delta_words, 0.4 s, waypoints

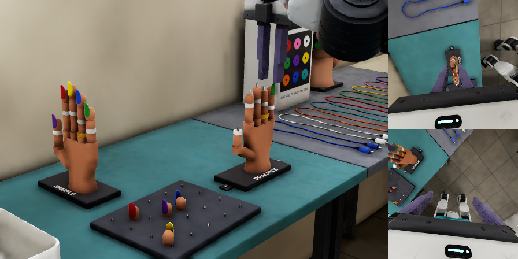R 442 204 1162, 0 100 0, 100 0 -9, 128. L 168 329 1331, 0 100 0, 71 0 -71, 30. Camera 553, 0 32 95, 100 0 0

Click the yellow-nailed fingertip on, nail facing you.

R right 0 L left 36 up 15 near 61 ccw 7
